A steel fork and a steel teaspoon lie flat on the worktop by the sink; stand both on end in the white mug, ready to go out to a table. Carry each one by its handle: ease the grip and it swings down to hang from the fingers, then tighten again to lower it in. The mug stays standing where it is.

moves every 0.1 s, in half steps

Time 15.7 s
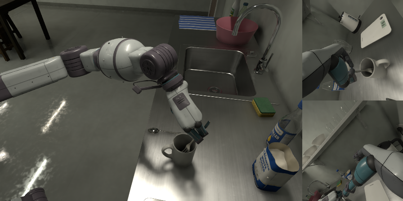C543 R498565259549523584586496450119t521486652i530630654m506630655e444659179 L534621343546588511468505594000t524458634i527431636m508445587e420610428

Lt500508500i499490500m500500503
Lt500508500i499490500
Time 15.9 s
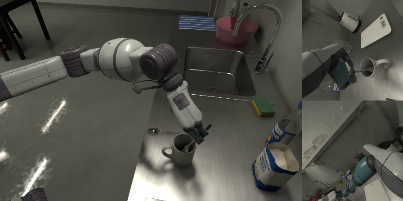C543 R499565259549523584586496450119t521486652i530630654m506630655e444659179 L534622343546588511468505594006t524461633i527425636m508445589e420610428

Lt500504500m500500503
Lm500500503
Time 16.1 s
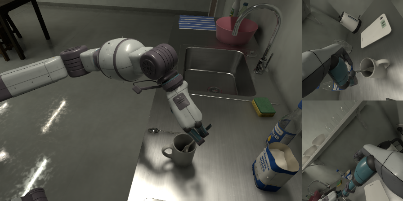C543 R498565259549523584587496450119t521486652i530630654m506630655e444659179 L534622343546588511468505594013t524466633i526420636m508445590e420610428

Lt500499500
L500498500
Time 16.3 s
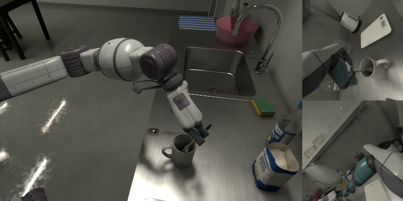C543 R499565259549523584586496450119t521486652i530630654m506630655e444659179 L534622343546588511468505594012t524465633i526419636m508445592e420610428

hold
L496490499
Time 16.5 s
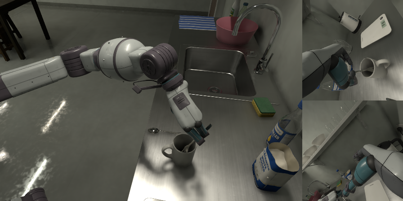C543 R499565259549523584586496450119t521486652i530630654m506630655e444659179 L534621343546588511468505594012t524465633i526419636m508445593e420610428

L489482497
L482464495
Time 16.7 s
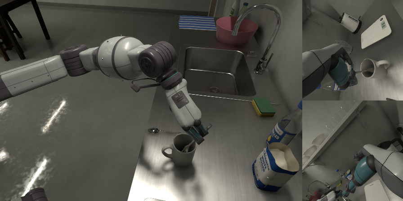C543 R499565259549523584587496450119t521486652i530630654m506630655e444659179 L533619342546588511468505594012t524465633i526419636m508445593e420609428

L473448493501502502500
L466430497498506509500e498456499
